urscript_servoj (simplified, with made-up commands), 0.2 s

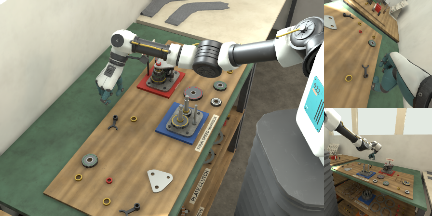R joints 46 34 47 57 -84 -69, 554 -456 115, 0 0 -100, 68 73 0, 20, tips 17 23 107, 17 71 108, 6 43 74, -10 40 66, -21 39 59. Torso joints 379. Camera 522 569 1074, -10 -70 -70, -99 14 1
servoj([0.8097, 0.5854, 0.8243, 1.0006, -1.4615, -1.2079])
rq_move(203)
set_thumb([0.017, 0.023, 0.107])
set_index([0.017, 0.071, 0.108])
set_middle([0.006, 0.043, 0.074])
set_ring([-0.010, 0.040, 0.066])
set_little([-0.021, 0.039, 0.059])
set_torso([0.379])

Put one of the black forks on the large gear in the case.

servoj([0.8019, 0.5941, 0.8620, 1.0126, -1.4709, -1.1885])
set_index([0.016, 0.071, 0.108])
set_middle([0.006, 0.044, 0.074])
set_little([-0.022, 0.039, 0.059])
set_torso([0.355])
